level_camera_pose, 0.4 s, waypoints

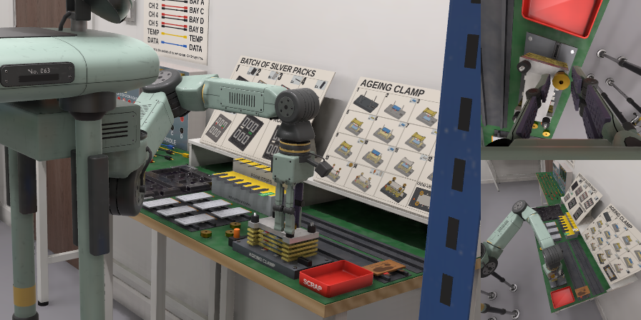R 125 514 1600, 0 100 0, -59 0 -81, 33. Base. Camera 1424, 1 23 97, 100 -4 0
R531628650500600500441500419033 B500500500

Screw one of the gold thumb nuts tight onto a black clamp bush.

R531628650500600500537500407033
